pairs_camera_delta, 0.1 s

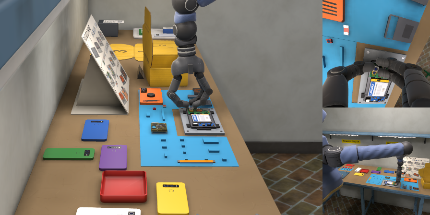R 100 -4 1825, 8 96 27, 98 -13 15, 4, tips 0 -15 160, 15 8 159, -15 14 161. Base. Camera 622, 3 -94 -33

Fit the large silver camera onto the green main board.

position x=-1 y=+3 z=+1 rotation rx=-1.7 ry=+1.2 rz=-3.7 grip=-4 thumb thumb_x=+0 thumb_y=+4 thumb_z=-2 index index_x=+0 index_y=+0 index_z=+0 middle middle_x=+0 middle_y=-6 middle_z=-3 | base forward=+0 left=+0 turn_left=+0.0
